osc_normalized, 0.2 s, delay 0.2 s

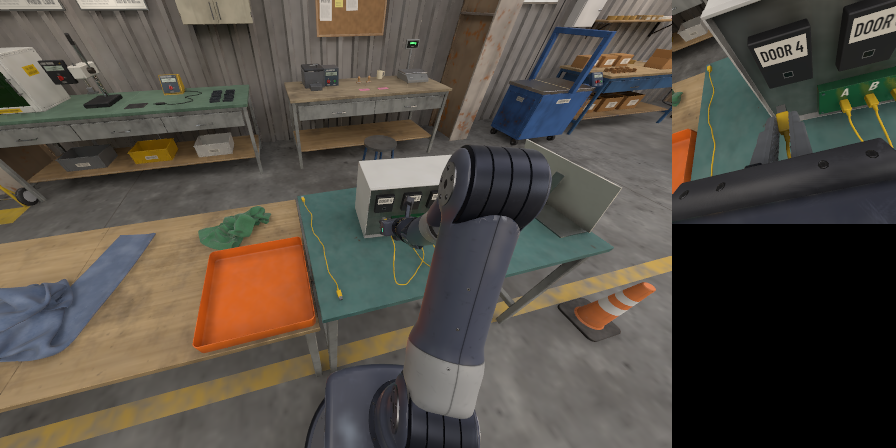R 614 -35 183, 80 15 -59, 19 -98 1, 15. Base. Head 0 45. Camera 22 153 760, 71 0 -70, 0 -100 0

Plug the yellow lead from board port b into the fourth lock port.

[0.074, -0.002, -0.021, 0.004, 0.005, -0.007, 0.99, 0.000, 0.000, 0.000, 0.000, 0.000]
